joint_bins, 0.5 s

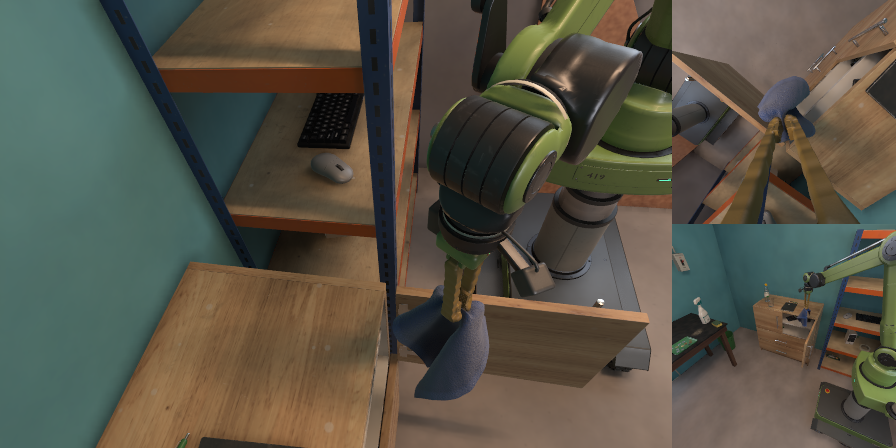R joints 33 23 117 0 90 -87, 635 -387 958, -1 0 -100, 81 -59 -1, 3. Torso joints 146. Camera 903 -429 1442, -61 -22 -76, -20 97 -13

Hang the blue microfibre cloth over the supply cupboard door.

110 115 147 129 125 85 0 128
